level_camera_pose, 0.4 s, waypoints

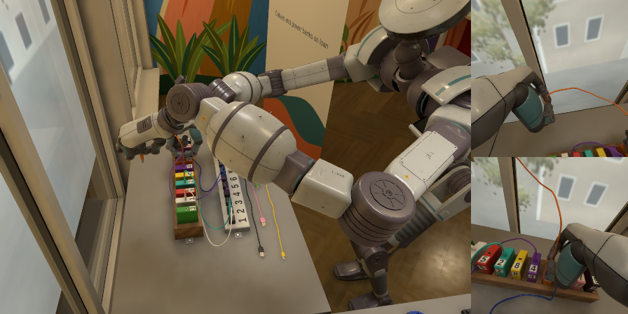R -181 771 987, -7 93 -36, -100 -7 1, 0, tips 24 47 133, 28 67 136, 9 55 78. L -250 586 762, -16 93 33, 95 6 31, 0, tips 24 -46 134, 28 -68 136, 9 -56 79. Base. Camera 880, 0 61 79, 100 0 0
R455693497493593464400493501000t500500500i500500500m500500500 L437647441484593533595506531000t500500500i500500500m500500500 B500500500

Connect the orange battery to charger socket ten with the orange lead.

R455695497494593464400494500001t504523486i505477484 L437647440484594532595506530001t504477486i505523482
